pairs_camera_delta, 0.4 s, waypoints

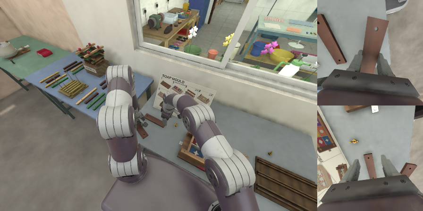R 60 98 833, 0 62 78, -52 67 -54, 63. L -142 150 858, 0 63 78, -80 47 -37, 43. Base. Camera 839, 0 -62 -78

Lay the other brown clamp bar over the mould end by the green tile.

R: position x=+0 y=+0 z=-1 rotation rx=+0.0 ry=+0.0 rz=+0.0 | L: position x=+0 y=+0 z=-1 grip=-10 | base forward=+17 left=+84 turn_left=+0.0
